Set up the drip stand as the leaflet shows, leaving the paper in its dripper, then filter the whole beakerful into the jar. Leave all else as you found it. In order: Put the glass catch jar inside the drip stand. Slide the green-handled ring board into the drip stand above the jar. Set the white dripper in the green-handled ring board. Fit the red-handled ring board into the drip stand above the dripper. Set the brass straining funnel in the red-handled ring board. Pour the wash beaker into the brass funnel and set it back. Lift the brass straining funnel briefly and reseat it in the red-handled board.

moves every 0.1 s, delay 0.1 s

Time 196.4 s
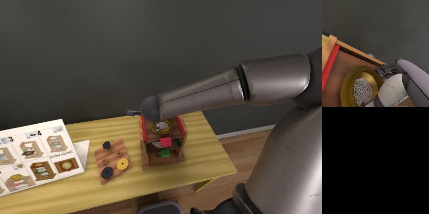C546 R503604325500600500537500593075t512490603i518578607m503576606r490576602e558524280 E489546

R500503503
R499505502
R499505501
R499504500
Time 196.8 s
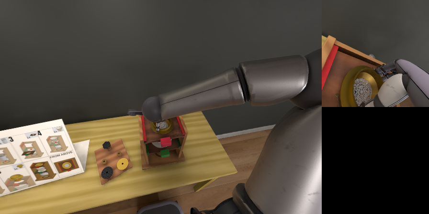C546 R503605326498600501537500593075t512490603i518578607m503576606r490576602e558525281 E489546

hold
hold
Rt503535501i498482501
hold
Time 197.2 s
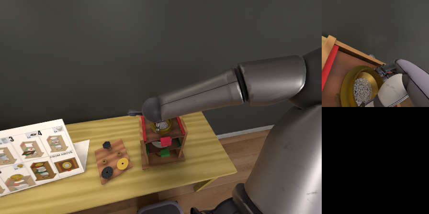C546 R503605326498600502537499593075t512490603i518578607m503576606r490576602e558525281 E489546

hold
hold
hold
hold
